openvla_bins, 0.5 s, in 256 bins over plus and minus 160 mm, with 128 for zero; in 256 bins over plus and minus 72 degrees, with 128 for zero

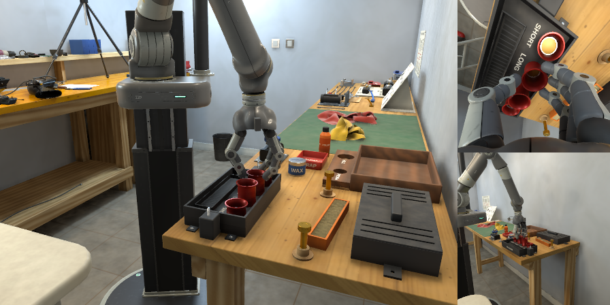R 72 45 981, 4 96 29, 100 -6 5, 53, tips 0 -37 176, 30 22 177, 0 39 179, -30 23 177. Base. Camera 440, 0 -95 -30

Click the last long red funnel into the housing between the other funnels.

108 114 123 129 132 130 115 128 121 128 128 142 129 128 132 128 128 141 129 128 128 128
